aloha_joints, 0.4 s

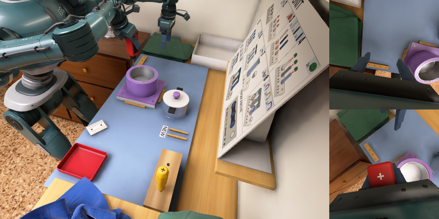R joints 106 -9 -90 97 85 -63 46, 319 231 212, 20 46 -87, 91 -40 0, 42. L joints 87 69 -75 102 92 -103 33, 436 369 179, -1 0 -100, 0 -100 0, 76. Torso joints 390. Base. Camera 661 -544 654, -15 68 -71, 96 28 7
[1.527, 1.202, -1.315, 1.777, 1.602, -1.790, 0.573, 0.69, 1.853, -0.165, -1.563, 1.693, 1.478, -1.106, 0.795, 0.38, 0.390, 0.000, 0.000, 0.000]

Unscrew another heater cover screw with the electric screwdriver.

[1.527, 1.203, -1.315, 1.780, 1.601, -1.789, 0.575, 0.69, 1.807, -0.193, -1.511, 1.422, 1.579, -1.139, 0.452, 0.29, 0.390, 0.000, 0.000, 0.000]
